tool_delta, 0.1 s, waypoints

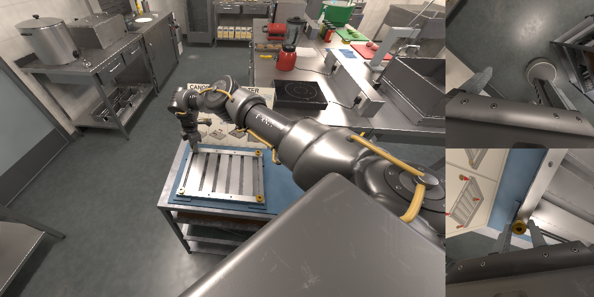R -142 636 582, 0 100 0, 52 0 -85, 36. L -600 374 -51, 0 100 0, 82 0 57, 110. Base. Head -35 48. Camera 700, 0 74 67, 100 0 0

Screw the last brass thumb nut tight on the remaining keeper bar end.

R500499500500500417500 L500500500 B500500500 E502500
